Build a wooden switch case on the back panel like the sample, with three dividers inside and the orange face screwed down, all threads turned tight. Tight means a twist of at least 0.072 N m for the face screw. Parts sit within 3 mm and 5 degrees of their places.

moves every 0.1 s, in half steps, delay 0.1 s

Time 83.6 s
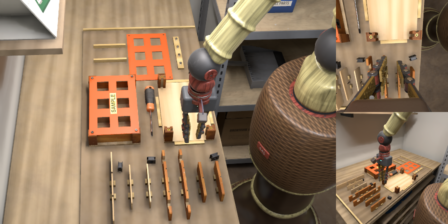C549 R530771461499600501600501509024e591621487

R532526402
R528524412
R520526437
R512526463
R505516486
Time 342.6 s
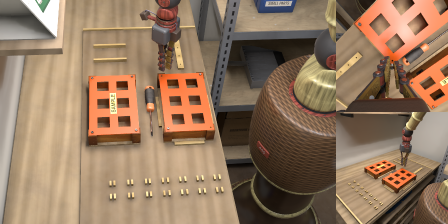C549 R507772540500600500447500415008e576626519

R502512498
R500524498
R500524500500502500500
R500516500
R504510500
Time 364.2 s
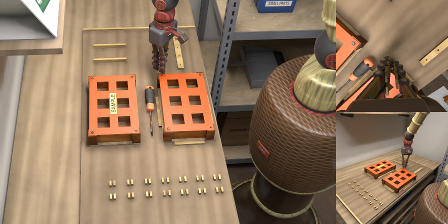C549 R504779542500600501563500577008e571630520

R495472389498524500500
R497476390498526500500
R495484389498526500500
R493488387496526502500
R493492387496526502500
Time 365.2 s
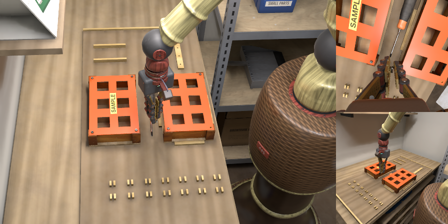C549 R499775478500600501593500536008e571629492

R493520389498526500500
R493524391498524502500
R495522397496524502500
R494522407496522502500
R496524436498516502500
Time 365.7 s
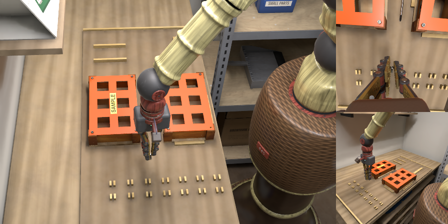C549 R497780451500600500599500516008e565636477

R498526464498510500500
R499514486
hold
R500496502
hold
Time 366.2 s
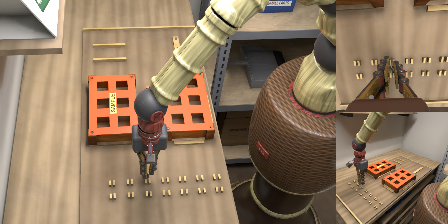C549 R496785444500600500600501509008e563639474

hold
hold
R500498504
R500498506
R500498504
hold
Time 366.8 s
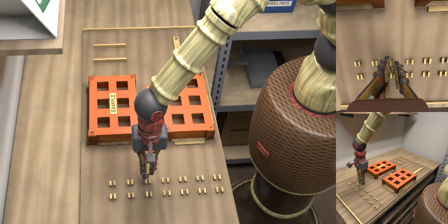C549 R496785444500600499600501510008e563639474

hold
R502510502
R502522502
R502526504
R500522504
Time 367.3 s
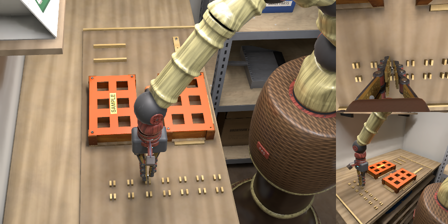C549 R496789444500600500600500510008e561641474

R502518502
R502512502
R502504502
hold
hold
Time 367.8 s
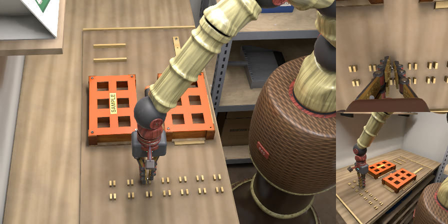C549 R496792444499600499600501509008e559643473

R502498502500500500510
R502498502500500500509
hold
hold
hold
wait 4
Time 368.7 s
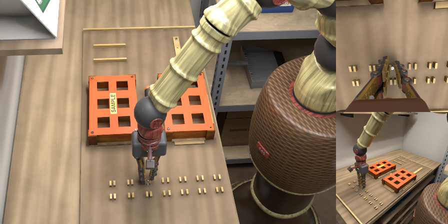C549 R496792444499600499600501509016e559643473

hold
R500494502
R502486502
R502478500
R502474496
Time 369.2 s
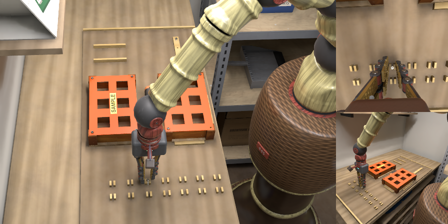C549 R496790444499600499600501509017e560642473

R502478494
hold
R500496500
hold
hold
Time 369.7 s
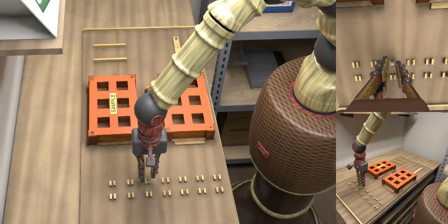C549 R496788443499600500600501510017e561641473

R502506504
R502518504
R502520502
R502516502
hold
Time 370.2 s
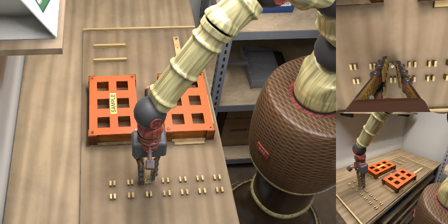C549 R496792443500600500600500509017e559643473

hold
hold
R500500502500500500483
R500498502
hold
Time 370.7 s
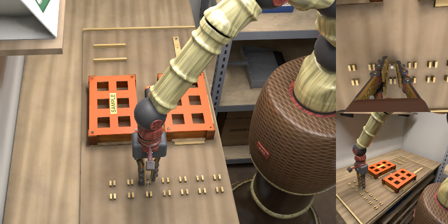C549 R496792443500600500600500510017e559643473

hold
hold
hold
hold
hold
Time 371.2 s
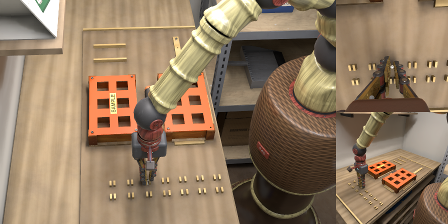C549 R496792443500600500600500510008e559643473

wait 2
R500496502
R500494500
R503494488
R503494478500500502500
R510496475
R513496479
R511496485
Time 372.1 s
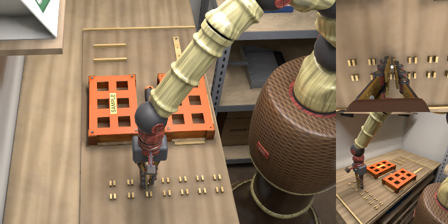C549 R497792439499600500600501510008e560643470

R505496490
R503498492
R502498494
R502498494
R500496494
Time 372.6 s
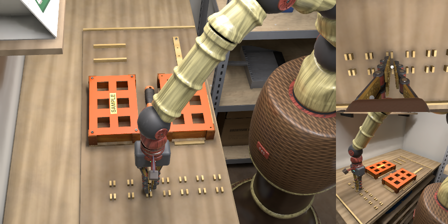C549 R498792436499600500600501509008e561643468

hold
hold
R502492504
R501484508
R501468508
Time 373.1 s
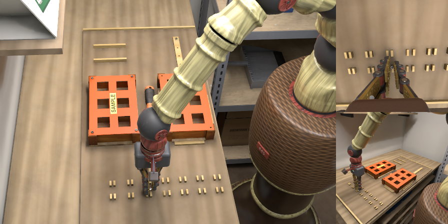C549 R498791435499600500600501510008e561643469

R502458506
R502470506
hold
R500498502
hold
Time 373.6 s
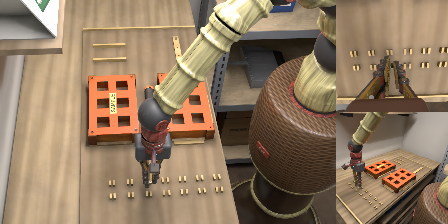C549 R498785436499600500600501510008e563640470

R502492502
R506472506
R509452511500492500500
R517450519500460500500
R524462528500424500500
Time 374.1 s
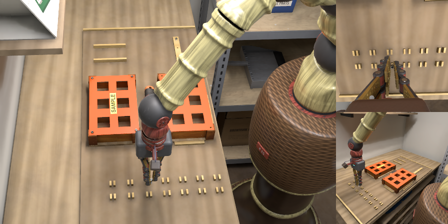C549 R499779437499600500599501516008e568634473

R532472534500402498500
R537476540500394498500
R539480543500390498500
R539484543500390498500
R539488543502390498500
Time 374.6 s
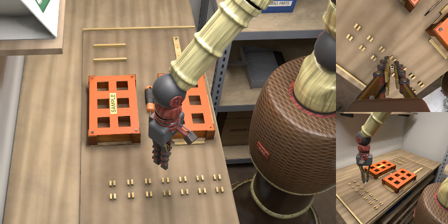C549 R509772447500600499545501590008e577627480

R541490543502390500500
R541494543500390500500
R539496543500390498500
R539498543500390498500
R539498543502390500500
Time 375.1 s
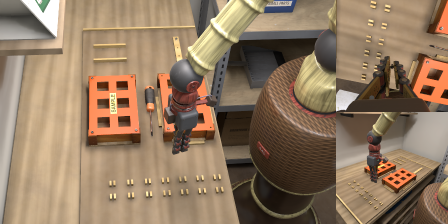C549 R519771458501600499446501584008e584623486

R539496543500390500500
R541496543500390500500
R541498543500390500500
R539498543502390500500
R539496543502392500500
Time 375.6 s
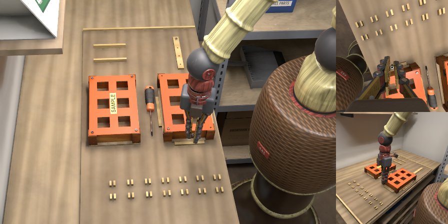C549 R530771469500600500400500496008e593619491

R539494543500392498500
R539494541500390498500
R539494541500390500500
R539494541500394500500
R536496538500404500500
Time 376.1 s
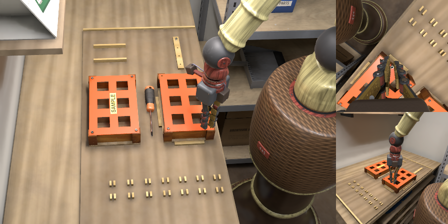C549 R541770480500600500452500412008e602616497

R524504526500430500500
R515510515502458500500
R508508506502482500500
R504502502500494500500
hold
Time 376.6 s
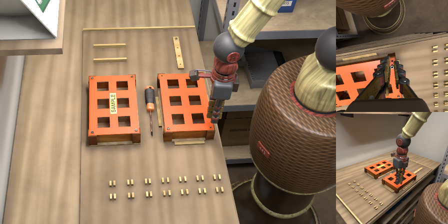C549 R546772485499600500496500400008e603616498

hold
R502496502
hold
R502504502500502500500
R502518502
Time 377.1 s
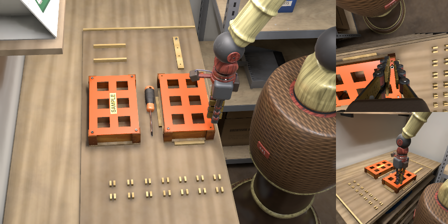C549 R546772485499600500496500400008e603616498

R502524504
R502518502
R502512502
R502510502
R502506502
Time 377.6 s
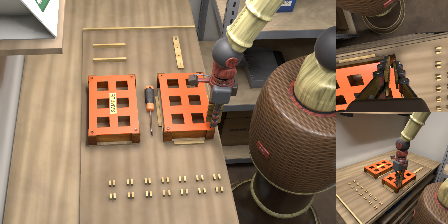C549 R546778486500600500496500400008e598619497

R502502502
R502502502
R502502502
R500500500
hold
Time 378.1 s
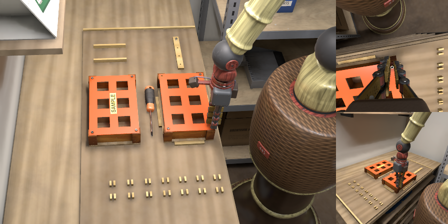C549 R546779486500600500496500400008e597619496

R502498502
R502498502
hold
R500498502
R500502502
R500504502500502500500
R500504502
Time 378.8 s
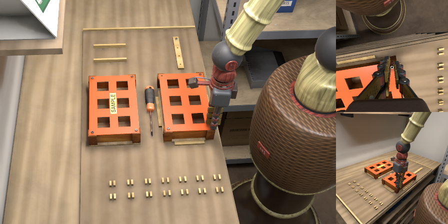C549 R546780486500600500495500400008e596620496

R500502500500526500500
R500498498500574500500
R500496498500606500500
R498496498500616500500
R498496498500618502500
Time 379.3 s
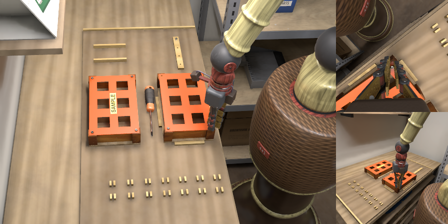C549 R545781485500600500424500435008e595620496

R498494498500618502500
R496494500500618500500
R496496500498618500500
R496496502500618500500
R498496504500616500500
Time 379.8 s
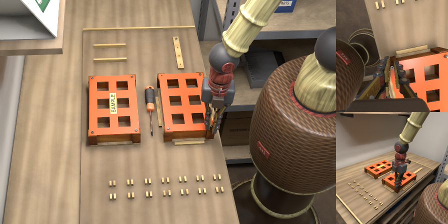C549 R544781484500600500404500529008e594620496

R498496504500616500500
R498494504500618500500
R498494506500618500500
R500496506500618500500
R502496506500618500500
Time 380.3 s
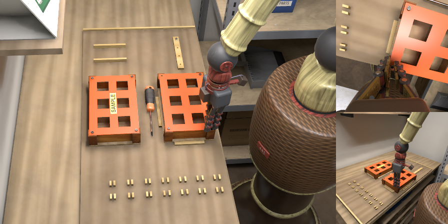C549 R543781485500600499483501598008e594620496

R502496506500618500500
R504496506500618500500
R504496506500618500500
R504496504500618500500
R506496504500618500500
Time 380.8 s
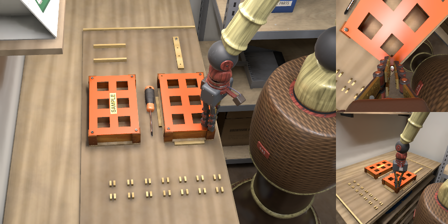C549 R544781487499600500581501559008e594620497

R506496502500618500500
R506496502500618500500
R506496500500618500500
R506496500500618500500
R504496498500618500500
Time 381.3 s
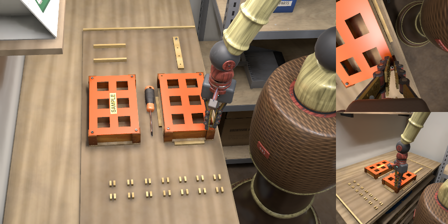C549 R545781487500600500589500454008e595620497

R504496498500618500500
R504496498500590500500
R502496500500544500500
hold
hold
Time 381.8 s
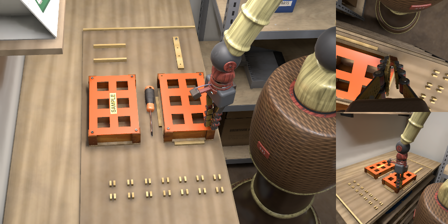C549 R546781486500600500543500410008e595620496

R500496502500500500510
R500496502500500500507
hold
hold
hold
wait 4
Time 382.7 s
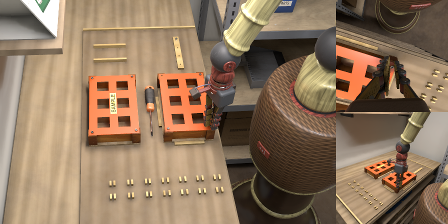C549 R545781486500600500543500410015e595620496

hold
R504498502500492500500
R502496504500450500500
R500494506500408500500
R498496506500388500500
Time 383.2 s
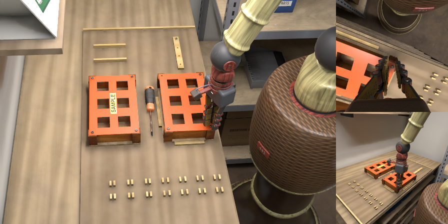C549 R545781487500600500565500424015e595620497

R498498506500382500500
R496498504500382500500
R494496500500382500500
R494496500498382500500
R496498498498382500500
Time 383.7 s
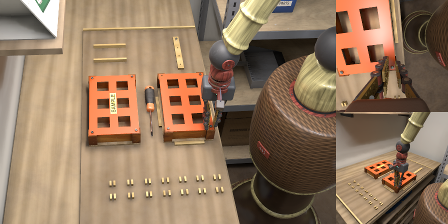C549 R544780487499600500597501524015e594620497

R498498498500382500500
R498498496500382500500
R500498496500382500500
R502498496500382500500
R502496494500382500500
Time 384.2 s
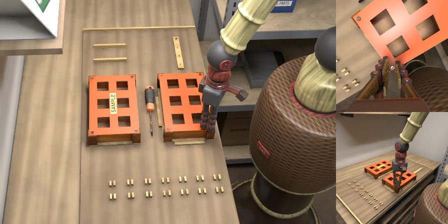C549 R543780486499600500522500598015e594620496

R502496494500382500500
R504498496500382500500
R506498496500382500500
R506498496500382500500
R508498499500382500500
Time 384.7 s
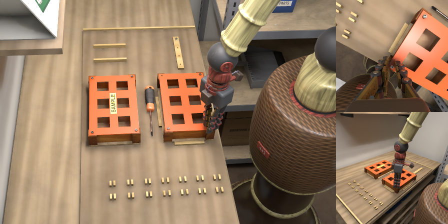C549 R543780484500600500422500562015e594620496

R508498501500384500500
R508496503500384500500
R508496503500382500500
R508498505500382500500
R506498504500382500500
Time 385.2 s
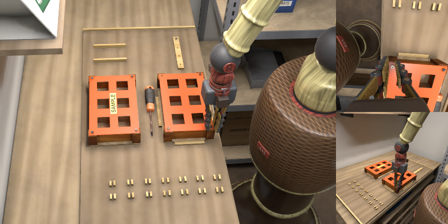C549 R545780484500600500409500458015e595620496

R506498506500382500500
R503498508500382500500
R503498508500390500485
R502498504500432500500
R502498502500476500500
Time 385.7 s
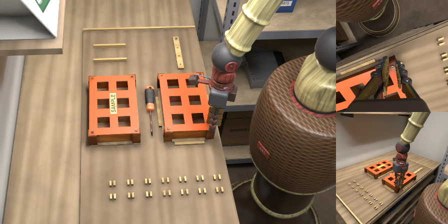C549 R546781486500600500491500400015e595619496

hold
hold
hold
hold
hold
